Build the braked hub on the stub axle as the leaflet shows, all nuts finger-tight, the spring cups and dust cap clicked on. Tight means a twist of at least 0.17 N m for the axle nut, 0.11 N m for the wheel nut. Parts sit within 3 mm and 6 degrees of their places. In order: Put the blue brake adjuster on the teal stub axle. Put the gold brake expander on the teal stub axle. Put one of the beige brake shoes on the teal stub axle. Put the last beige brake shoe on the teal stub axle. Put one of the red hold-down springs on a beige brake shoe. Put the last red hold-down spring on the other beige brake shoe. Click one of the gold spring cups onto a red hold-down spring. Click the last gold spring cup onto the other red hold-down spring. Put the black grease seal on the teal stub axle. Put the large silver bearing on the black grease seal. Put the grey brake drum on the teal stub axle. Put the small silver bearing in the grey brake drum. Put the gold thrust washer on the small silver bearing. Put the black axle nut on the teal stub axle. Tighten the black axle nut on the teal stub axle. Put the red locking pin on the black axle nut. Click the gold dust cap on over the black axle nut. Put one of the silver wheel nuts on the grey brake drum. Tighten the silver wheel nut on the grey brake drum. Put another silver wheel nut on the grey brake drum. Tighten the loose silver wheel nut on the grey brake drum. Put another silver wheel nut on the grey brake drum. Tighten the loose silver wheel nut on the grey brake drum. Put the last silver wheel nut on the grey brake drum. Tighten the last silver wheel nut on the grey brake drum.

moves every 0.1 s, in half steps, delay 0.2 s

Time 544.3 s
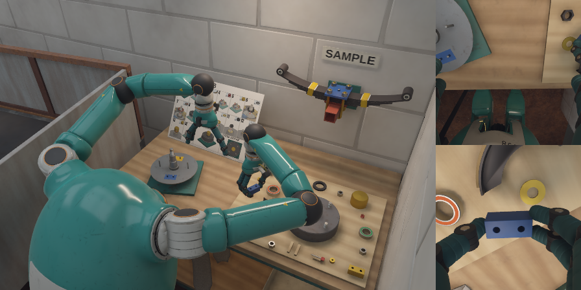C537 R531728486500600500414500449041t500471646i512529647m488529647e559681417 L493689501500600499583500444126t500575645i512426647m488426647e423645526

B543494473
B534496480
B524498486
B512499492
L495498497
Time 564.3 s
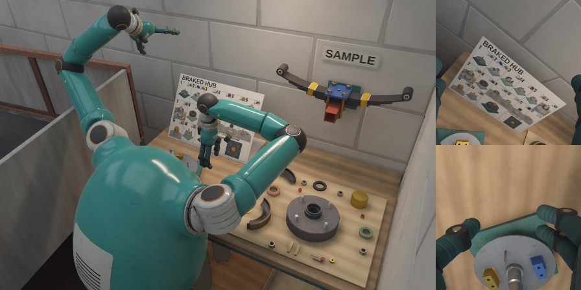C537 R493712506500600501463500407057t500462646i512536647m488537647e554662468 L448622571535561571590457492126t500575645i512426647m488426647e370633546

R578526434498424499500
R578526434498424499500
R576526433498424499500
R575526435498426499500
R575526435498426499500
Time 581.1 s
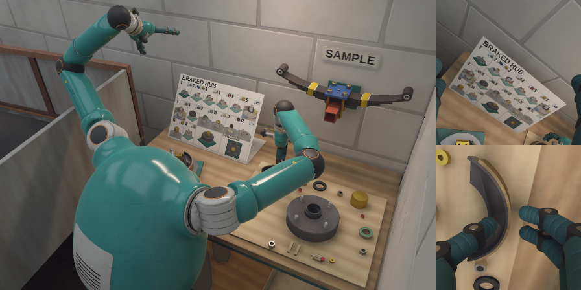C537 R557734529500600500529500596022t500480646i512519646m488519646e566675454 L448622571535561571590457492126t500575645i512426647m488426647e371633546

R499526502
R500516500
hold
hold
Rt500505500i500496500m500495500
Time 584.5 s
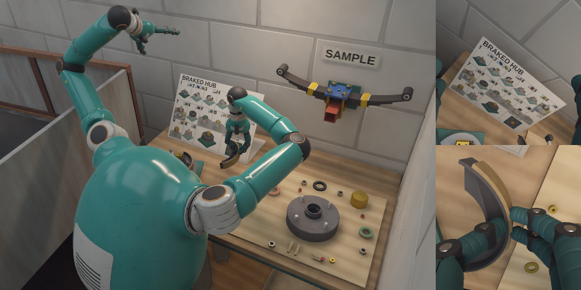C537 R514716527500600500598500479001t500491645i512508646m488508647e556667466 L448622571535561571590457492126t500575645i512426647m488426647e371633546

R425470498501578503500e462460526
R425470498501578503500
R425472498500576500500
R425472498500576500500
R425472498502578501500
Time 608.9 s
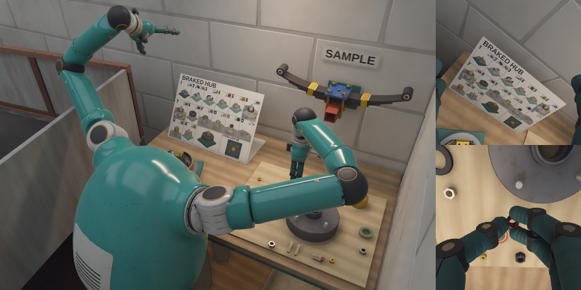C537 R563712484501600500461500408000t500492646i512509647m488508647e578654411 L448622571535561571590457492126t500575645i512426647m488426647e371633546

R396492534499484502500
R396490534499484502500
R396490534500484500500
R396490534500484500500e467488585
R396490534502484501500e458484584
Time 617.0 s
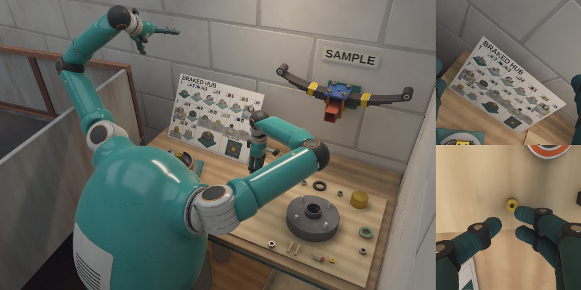C537 R535736518500600500452500412013t500484645i512514647m488515647e567665452 L448622571535561571590457492126t500575645i512426647m488426647e371633546

hold
Rt500492503i500508503m500508503
Rt500473506i500528505m500527505
Rt500455504i500542503m500547503
Rt500449497i500550497m500549497
Rt500465494i500536494m500535494
Rt500481494i500521495m500518495
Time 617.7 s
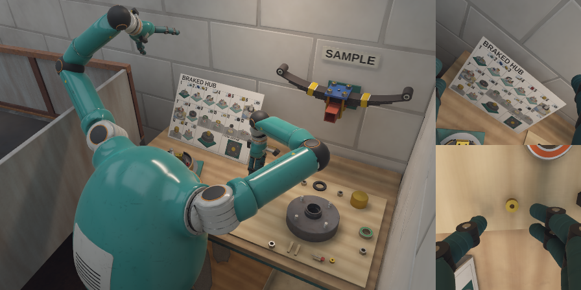C537 R535736518500600500452500412061t500460652i512538652m488539652e567665451 L448622571535561571590457492126t500575645i512426647m488426647e371633546

hold
Ri500503499
Rt500504500i500496500m500496500
Rt500513500i500488500m500488500
Ri500488500
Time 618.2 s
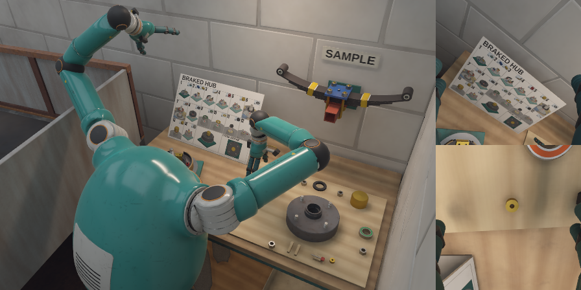C537 R535736518500600500452500412126t500424645i512574647m488573647e567665451 L448622571535561571590457492126t500575645i512426647m488426647e371633546

Rt500510499i500489499m500490499
Rt500507500i500489500m500490500
R501504498t500506500i500489500m500489500
R502508497t500506500i500488500m500488500
R502510497t500506500i500488498m500489499
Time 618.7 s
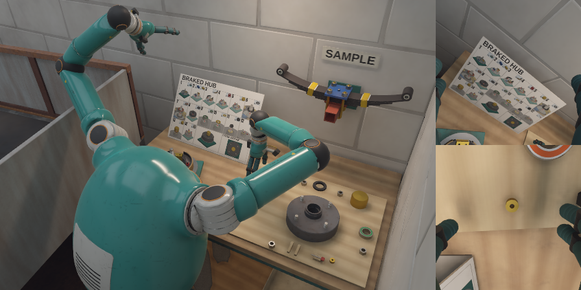C537 R535736518500600500452500412101t500440645i512557647m488558647e567665451 L448622571535561571590457492126t500575645i512426647m488426647e371633546

R502510497t500507500i500488493m500489494
R502510497t500508500i500487487m500488488
R502510497t500509498i500488486m500488485
R502510497t500509495i500490491m500489490
R504510498t500509491i500490496m500489495
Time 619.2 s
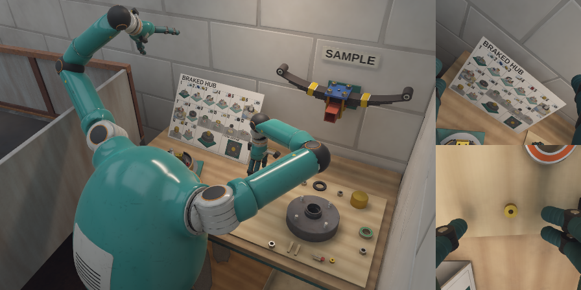C537 R536739517500600500452500412071t500450646i512537640m488539641e568666451 L448622571535561571590457492126t500575645i512426647m488426647e371633546

R504510498t500510488i500491499m500490499
R502512497t500512488i500494499m500494499
R502518497t500510492i500495499m500495499
R501526498t500507497i500497500
R500528500t500505500
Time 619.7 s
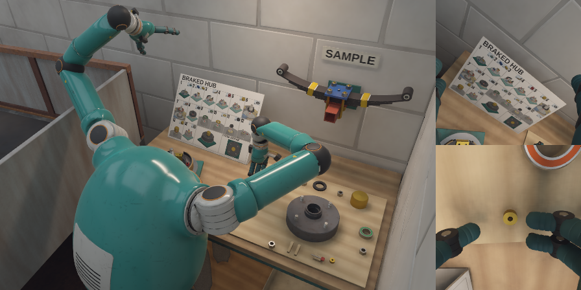C537 R536742516500600500452500412040t500466633i512523631m488523631e568667450 L448622571535561571590457492126t500575645i512426647m488426647e371633546

R500526500t500505500m500499500
R500516500t500504500
Rt500507498i500497498m500497499
Rt500501500i500499500m500499500
Rt500504499i500496499m500496499
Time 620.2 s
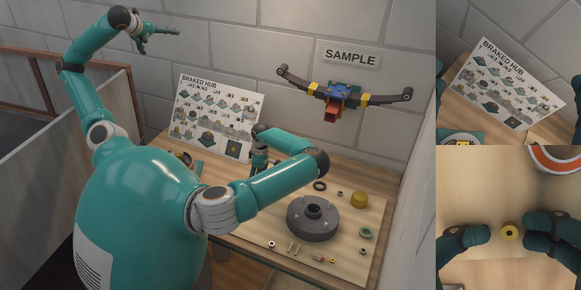C537 R537748516500600500452500412027t500476629i512520631m488521630e568671451 L448622571535561571590457492126t500575645i512426647m488426647e371633546

Rt500502501i500497501m500497501
Rt500504501i500496501m500496501
Rt500504501i500496501m500496501
Rt500504500i500495500m500495500
Rt500504500i500495500m500495500
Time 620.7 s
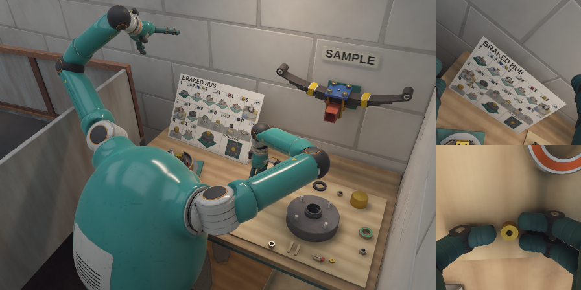C537 R536748516500600500452500412018t500481629i512516630m488517630e568671451 L448622571535561571590457492126t500575645i512426647m488426647e371633546

Rt500504500i500495500m500495500
Rt500504500i500495500m500495500
R500500500t500499500i500500499m500495500
Rt500501499i500499499m500499499
R502500501t500503497i500497498m500499498
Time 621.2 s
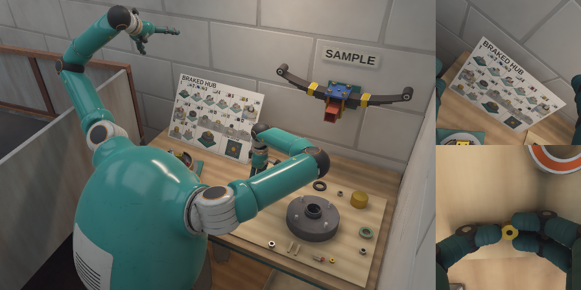C537 R536748516500600500452500412008t500486630i512510631m488510631e568671451 L448622571535561571590457492126t500575645i512426647m488426647e371633546

Rt500503498i500498499m500500499
Ri500497499
hold
Rm500498499
hold
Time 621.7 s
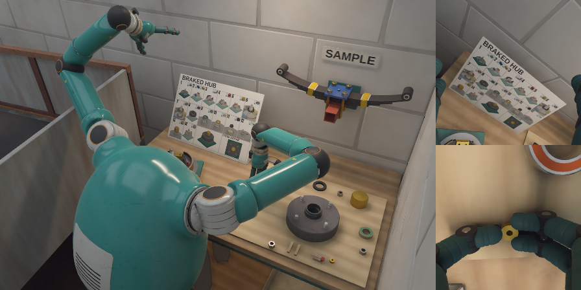C537 R537748516500600500452500412007t500486629i512510630m488510630e568671451 L448622571535561571590457492126t500575645i512426647m488426647e371633546

R498498499
R486494501e496488507
R467486504
R442476508
R421468512500502500500
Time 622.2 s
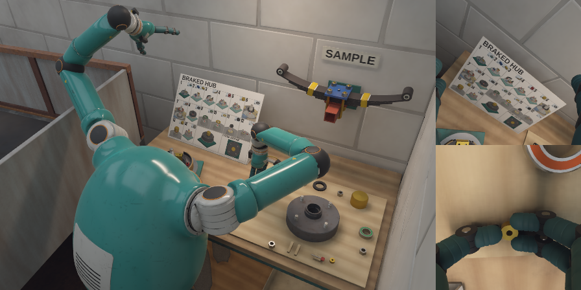C537 R536747516500600500452500412007t500486629i512510631m488510630e568670451 L448622571535561571590457492126t500575645i512426647m488426647e371633546

R411464513
R407460513500502500500t500503499
R407460513500504500500
R405462512i500497499m500498499
R407460513500502500500
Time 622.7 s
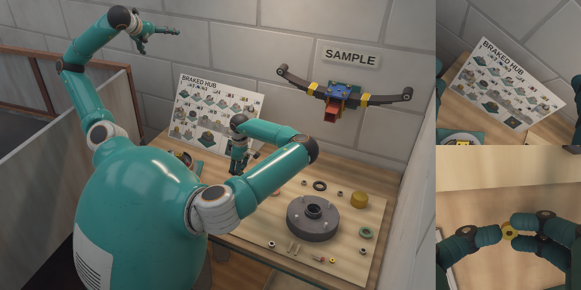C537 R515738519500600500451500413007t500486629i512510631m488510630e561665461 L448622571535561571590457492126t500575645i512426647m488426647e371633546

R407460513500502500500
R407462513502504501500
R407462513
R407460513499502502500
R406462514499502502500
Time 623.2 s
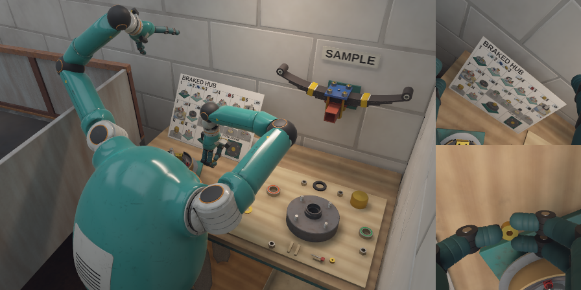C537 R490728523500600500448500415006t500486629i512509631m488510630e546660474 L448622571535561571590457492126t500575645i512426647m488426647e371633546

R410474512500504500500
R418488510
R449512507
R479526504
R495522501
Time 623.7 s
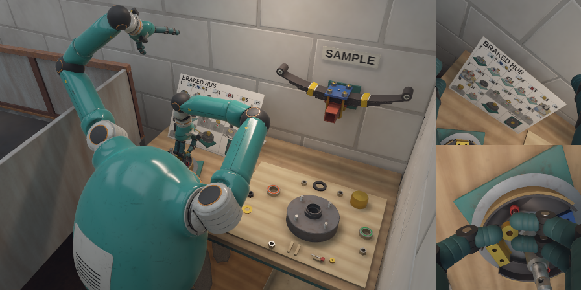C537 R465720526500600500446500416006t500486629i512509631m488510630e527655483 L448622571535561571590457492126t500575645i512426647m488426647e371633546

hold
hold
hold
R510506494
R520514489
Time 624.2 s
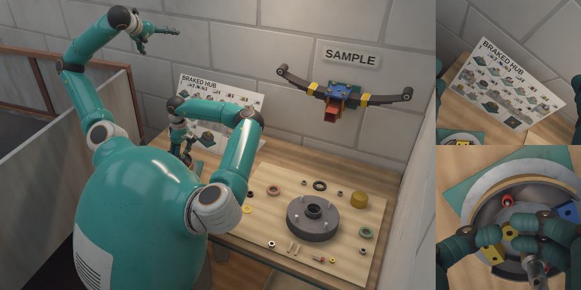C537 R462724526500600500446500416006t500486629i512509631m488510630e524657485 L448622571535561571590457492126t500575645i512426647m488426647e371633546

R520518489
R515520490
R507522495
R503522499
R500514500
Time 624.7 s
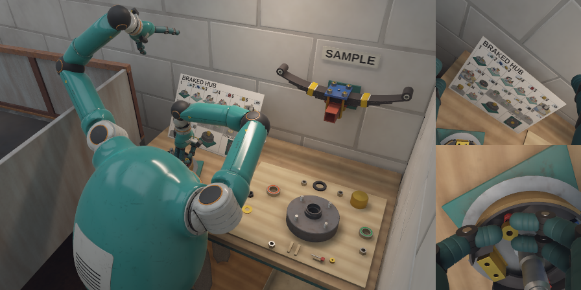C537 R466728524500600500446500416006t500486629i512509631m488510630e528659483 L448622571535561571590457492126t500575645i512426647m488426647e371633546

hold
hold
hold
Rt500501500i500501500m500501500
Rt500497500i500506500m500506500
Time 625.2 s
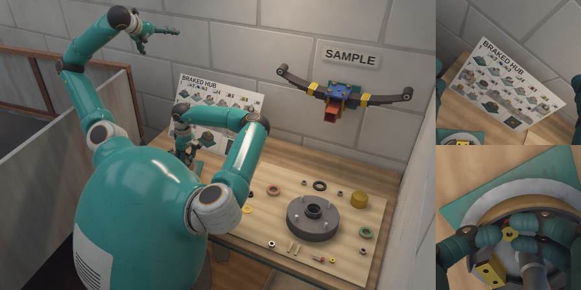C537 R466730524500600500446500416006t500486629i512509630m488509630e529660483 L448622571535561571590457492126t500575645i512426647m488426647e371633546

Rt500494501i500510501m500509501
Rt500493501i500509501m500509500
Rt500494502i500509502
R500496500t500495502i500507502m500502500
R500488500t500495502i500503501
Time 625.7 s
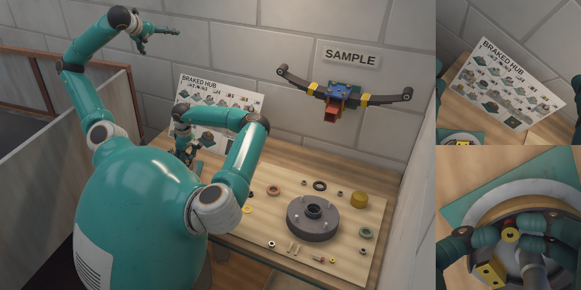C537 R466730524500600500446500416018t500482628i512516629m488518630e529660483 L448622571535561571590457492126t500575645i512426647m488426647e371633546

R501482498i500499500
R499482497t500501500
R498488499
R500496500
hold
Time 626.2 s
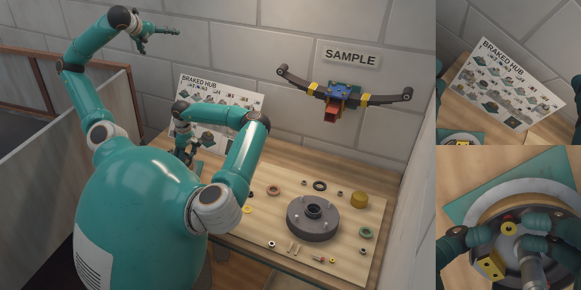C537 R466726524500600500446500416024t500478630i512520631m488519630e529659483 L448622571535561571590457492126t500575645i512426647m488426647e371633546

hold
R500500500t500505500i500495500m500495500
hold
Ri500495500m500495500
Rt500503500i500495500m500495500
R500506500t500503500i500495500m500495500
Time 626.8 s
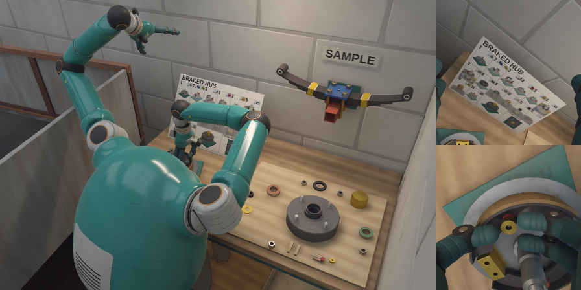C537 R466726524500600500446500416015t500483630i512515631m488515631e529658483 L448622571535561571590457492126t500575645i512426647m488426647e371633546

R500512500t500503500i500495500m500495500
R500516500t500504500i500495500m500495500
R500514500t500500499i500495500m500495500
R500512500i500495500
R500512500m500496501
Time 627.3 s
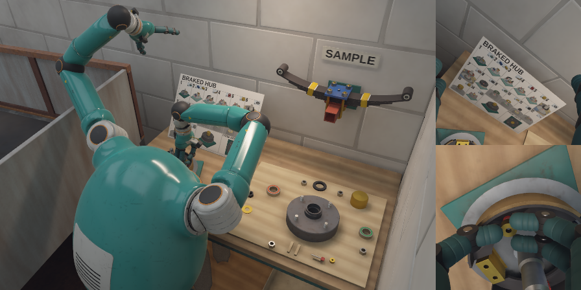C537 R466728524500600500446500416005t500487630i512509631m488509630e529659483 L448622571535561571590457492126t500575645i512426647m488426647e371633546

hold
Rt500504498i500498498m500499500
Rm500500501
R502502504t500502499i500503499m500503501
R501492503t500498501i500509501m500508503
R501490503t500494501i500514501m500511502
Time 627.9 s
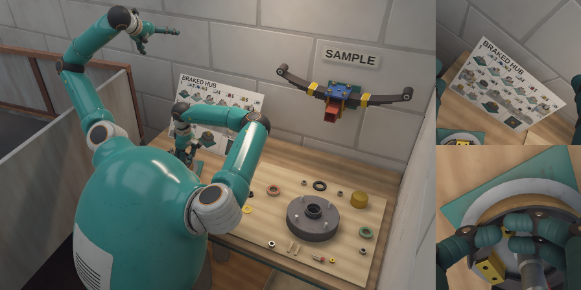C537 R466728524500600500446500416002t500486629i512504630m488507628e529660483 L448622571535561571590457492126t500575645i512426647m488426647e371633546

R500490500i500512501
hold
R500500500
R500506500
R500512500
